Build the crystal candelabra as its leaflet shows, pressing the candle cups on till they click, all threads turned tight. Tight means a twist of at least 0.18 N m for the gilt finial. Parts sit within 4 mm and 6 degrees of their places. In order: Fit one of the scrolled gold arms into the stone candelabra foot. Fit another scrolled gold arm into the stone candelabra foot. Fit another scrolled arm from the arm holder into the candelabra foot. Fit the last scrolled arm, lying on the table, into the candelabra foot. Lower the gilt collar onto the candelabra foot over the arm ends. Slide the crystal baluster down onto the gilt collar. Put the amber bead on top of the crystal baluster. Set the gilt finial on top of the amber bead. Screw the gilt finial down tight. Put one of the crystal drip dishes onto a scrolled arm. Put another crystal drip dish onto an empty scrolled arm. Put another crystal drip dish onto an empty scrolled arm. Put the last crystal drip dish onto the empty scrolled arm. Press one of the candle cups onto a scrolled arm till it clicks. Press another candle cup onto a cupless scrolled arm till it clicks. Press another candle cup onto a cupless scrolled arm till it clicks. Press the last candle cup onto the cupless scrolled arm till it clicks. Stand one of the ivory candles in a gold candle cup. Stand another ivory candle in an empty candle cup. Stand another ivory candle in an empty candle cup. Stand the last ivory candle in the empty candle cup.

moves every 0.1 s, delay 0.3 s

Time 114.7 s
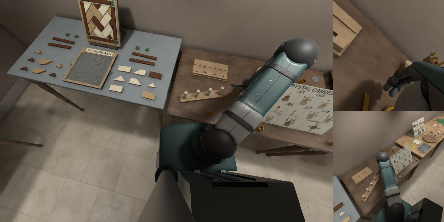C569 R639707371516599499555492583050t515514624i524580625m506579625e595575321 E500569

R500510500
R500513500
R499513501
R500510504
R500507507500499500500
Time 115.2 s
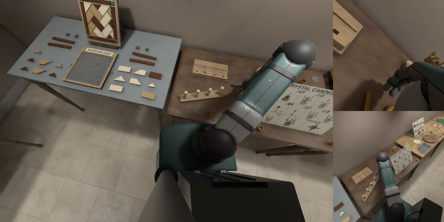C569 R639709372516599500555491583050t515514624i524580625m506579625e595577322 E500569

R501504510
R501501512500499500500
R501500513500498500500
R502500513
R503500513t500501501
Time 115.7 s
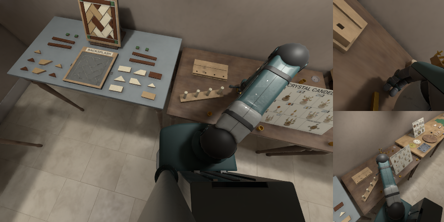C569 R639714374516599500554492583051t515514624i524580625m506579625e596582324 E500569

R504500512500499500500
R504500512
R505501512
R506501512
R506501511t501502499
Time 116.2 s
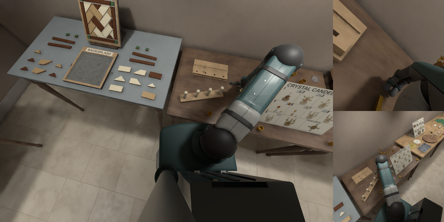C569 R641713381516599500552492585051t515513625i524580625m506579625e595584325 E500569

R506501510
R506501509t501503499
R504500506
Rt501502500
hold
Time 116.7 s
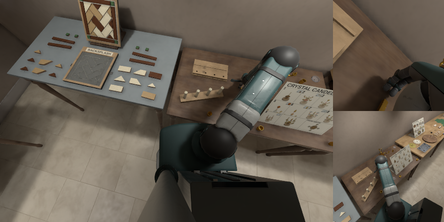C569 R644714386515599500552492585051t515513625i524580625m506579625e595587326 E500569

R500500500
Rt500500501
R499499499t500499500
R497496497t500499500
R497490498
R499484499
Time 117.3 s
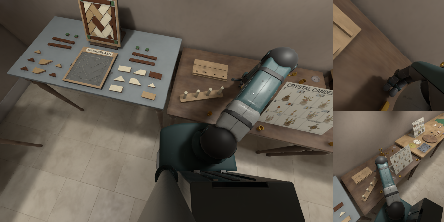C569 R645714388515599500552492585049t516516624i524580625m506579625e595588327 E500569

R500483500500500500500
R500485500
R500491500
R500496500
hold
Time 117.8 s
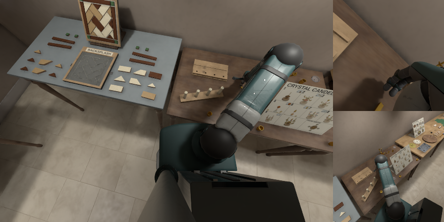C569 R644709387516599500552491585050t515515624i524580625m506579625e594583325 E500569

hold
R504497496498499499500t500505500i500494500m500494500
R510494493496498499500i500490500m500490500
R517492489492496499500i500495500m500495500
R522492486489494499500t500504500i500495500m500495500
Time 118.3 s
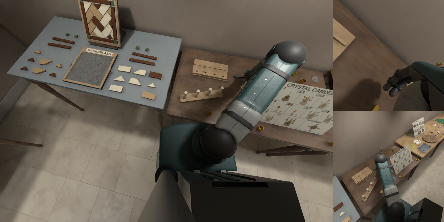C569 R644705387516599500552492585050t515515624i524580625m506579625e594581325 E500569

R524495484488493500500t500504500
R522500484488494500500
R518502486491495500500t499504500
R513502490495498500500t500503500i499497500m500498500
R507501494i500499500m500499500
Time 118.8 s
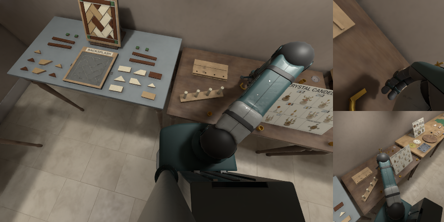C569 R652702382518598488546502589036t516520624i524572625m506571625e597579321 E500569

R502501498499500500500t500505499i499497499m500497499
Rt499500500i500501500m500501500
R500500500t500499500
R500501500
R500507500
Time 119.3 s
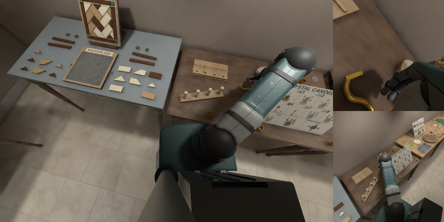C569 R659703376518596478541513591028t515525624i524568625m506568625e599581320 E500569

R500515500499500501500
R500520500
R501520500
R500516500
R500511500
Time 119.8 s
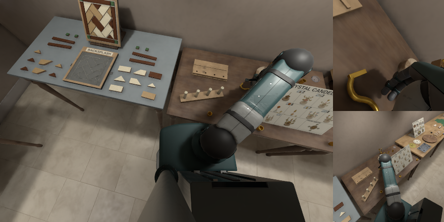C569 R659707376517596478540514590030t515524624i524569625m506570625e600584320 E500569

hold
hold
hold
R499503499t500504500i500496500m500496500
R499505499
Rt500504500m500496500
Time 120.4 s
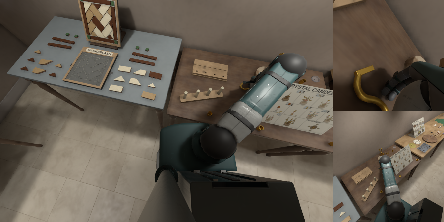C569 R659713376517596478540514590030t515524624i524569625m506570625e601590321 E500569

R499506498499500501500t500504500i501496500m500496500
Rm500496500
Rt500503500i501497500m500496500
Rt500501500i500497500m500495500
Rt500498500i500497501m500496500
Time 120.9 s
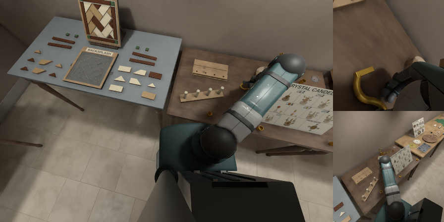C569 R659713377517596478541513590020t515529624i523564625m506564625e601590322 E500569

Rm500495500
Ri500497501m500495500
Ri500495500m500495500
Ri500495500m500495500
Ri501495500m500495500
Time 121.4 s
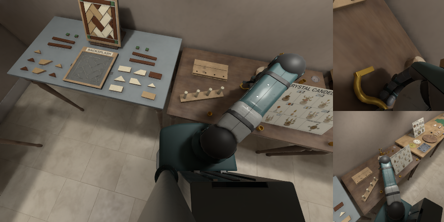C569 R659713377517596478541513590015t515529624i523560625m506558625e601590322 E500569

Ri501496500m500501500
Rt500502500i501500500m500500499
R500503497t501511498i499499499m500496498
R500497497t501520494i498495497m499491496
R500490498t502523492i498492496m499490495
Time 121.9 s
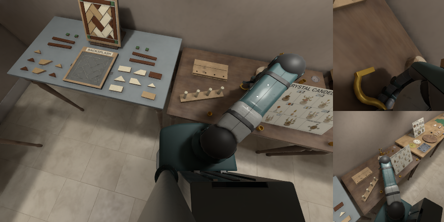C569 R659714377517596478541514590010t515528624i524552625m506553625e601590322 E500569

R501481499t501518494m499491495
R500475499t501514496i498492497m500492496
R500472500t501515495
R500473500t501518495i498491497m500491496
R500478500t501520493i498490496m499490495
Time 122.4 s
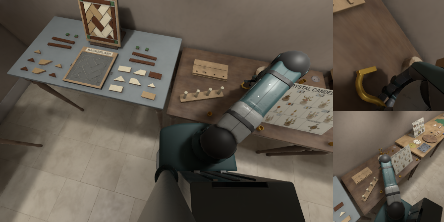C569 R658710376517596477540514590005t516532624i524553625m506552625e601587321 E500569

R500484500t501521493i498489496
hold
R500497500
hold
hold
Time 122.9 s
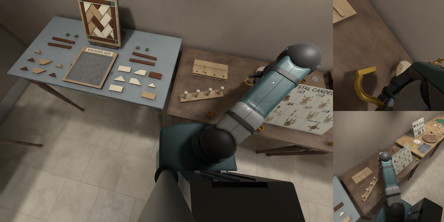C569 R659697376517596477540514590005t516531624i523552625m507551625e598578319 E500569

R501494505502503501500
R503488510504507502500
R504485512508513504500
R503485511511519506500
R503486510514523507500
R503487509516525508500
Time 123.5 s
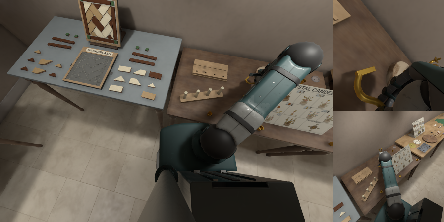C569 R659695378514597479545512589005t516531624i524552625m507551625e598576318 E500569

R503487509517525509500
R502488509517525509500
R502488509518525510500
R502489508518524510500
R502489509519523510500
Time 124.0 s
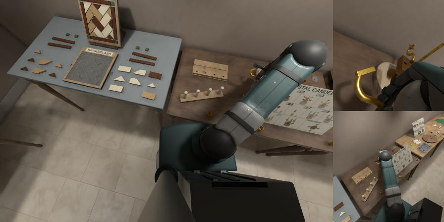C569 R660688384497600503576500565005t516531624i524552625m507551625e597573317 E500569

R502490509519523511500
R502491510519523511500
R502492510520522512500
R501492511520521512500
R502493511521521513500
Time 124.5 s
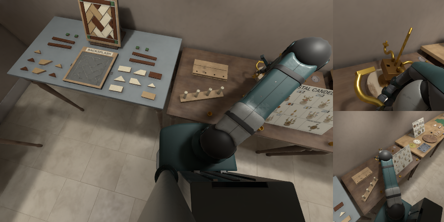C569 R661681390489591540597501525005t516531624i524552625m507551625e596571316 E500569

R503495512521520513500
R504496512521520513500
R505497513521519514500
R505499513522519514500
R506502513522518515500
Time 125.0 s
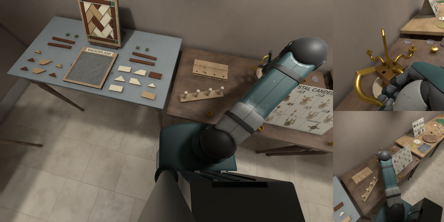C569 R663677398494566575597521490005t516531624i523552625m507551625e596572318 E500569

R508503514522518515500
R508505513522517515500
R508506512522516516500
R509507511522516516500
R510508511522515516500
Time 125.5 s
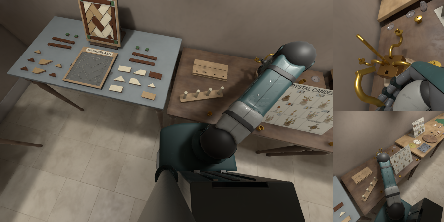C569 R666675406510532594581553474005t516531624i524552625m507551625e596579322 E500569

R511509511521514516500t501522492i498491496
R511510511519512514500
R510511509513508510500
R508512507507505506500
R505507503503502502500
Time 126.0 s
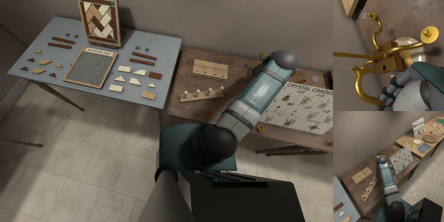C569 R672678412533499594554582482005t516531624i524552625m507551625e597591325 E500569

hold
R500499500500500500500
hold
R500500500
R500503500498500500500
